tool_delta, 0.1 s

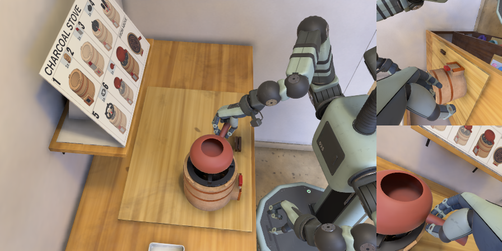R 106 892 647, -16 94 -29, -90 -2 43, 14, tips 13 24 104, 20 52 106, 6 50 105, -9 36 46. L 228 937 383, -62 78 5, -8 0 -100, 25, tips 12 -14 104, 13 -65 105, 5 -37 62, -9 -34 56. Base. Camera 1128, 0 80 60, 100 0 0

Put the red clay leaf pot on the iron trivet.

R498499510498498498486t504524490i497486495m499493496r500500500 L500500500500500500499t500499500i500500500m500500500r500500499 B500500500
